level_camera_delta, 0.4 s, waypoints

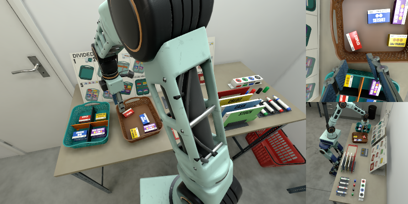R -172 503 424, -2 100 -1, 58 0 -81, 49. Base. Camera 615, 0 75 66, 100 0 0

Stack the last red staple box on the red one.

R532517520500491499500 B500500500
